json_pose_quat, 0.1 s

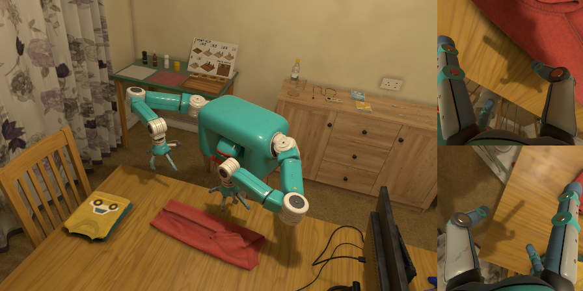R 364 -208 130, -9 0 -100, 100 3 -9, 90, tips 0 -52 123, 95 0 110, 0 52 123, -96 0 108. L 303 169 86, -17 -2 -99, 97 20 -17, 90, tips 0 52 123, 96 0 108, 0 -52 123, -96 0 109. Base. Camera 1128 716 1056, -66 -50 -56, -65 76 7
{"right": {"position": [0.364, -0.208, 0.130], "rotation": [0.032, -0.694, -0.718, 0.034], "gripper": 0.090, "thumb": [0.000, -0.052, 0.123], "index": [0.095, 0.000, 0.110], "middle": [0.000, 0.052, 0.123], "ring": [-0.096, 0.000, 0.108]}, "left": {"position": [0.303, 0.169, 0.086], "rotation": [0.058, -0.631, -0.771, 0.062], "gripper": 0.090, "thumb": [0.000, 0.052, 0.123], "index": [0.096, 0.000, 0.108], "middle": [0.000, -0.052, 0.123], "ring": [-0.096, 0.000, 0.109]}, "base": [0.000, 0.000, 0.000]}

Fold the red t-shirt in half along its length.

{"right": {"position": [0.366, -0.206, 0.129], "rotation": [0.032, -0.682, -0.730, 0.035], "gripper": 0.081, "thumb": [0.000, -0.044, 0.123], "index": [0.097, 0.000, 0.109], "middle": [0.000, 0.043, 0.123], "ring": [-0.096, 0.000, 0.109]}, "left": {"position": [0.310, 0.168, 0.089], "rotation": [0.056, -0.638, -0.766, 0.058], "gripper": 0.079, "thumb": [0.000, 0.042, 0.123], "middle": [0.000, -0.042, 0.123]}}
